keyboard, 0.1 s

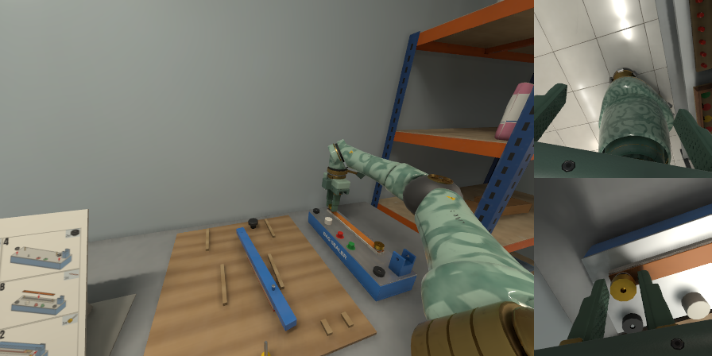R 251 340 608, -1 100 0, 16 0 -99, 31. L -369 361 -223, 6 100 -5, 25 3 97, 110. Base. Head -46 20. Camera 424, 0 35 94, 100 0 0

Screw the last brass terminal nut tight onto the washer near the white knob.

-
